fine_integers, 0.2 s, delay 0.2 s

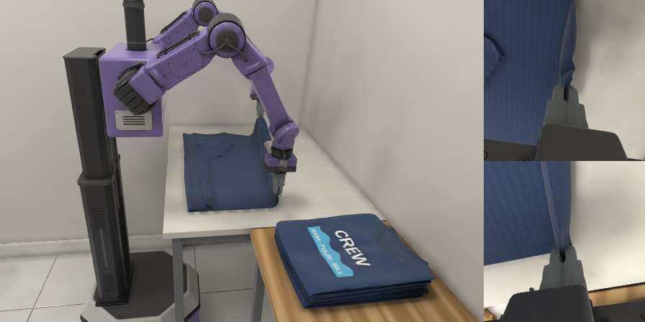R 500 -254 65, 1 0 -100, 100 -1 1, 5. L 542 257 156, 1 0 -100, 100 -1 1, 3. Base. Camera 192 -1204 638, 17 88 -44, 99 -16 6
49981,-25432,6534,22290,22040,41,470,54153,25654,15598,22239,22093,102,331,0,0,0

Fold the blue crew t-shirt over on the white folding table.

47636,-25435,7992,22294,22060,7,0,47562,25532,19621,22276,22130,-13,507,0,0,0
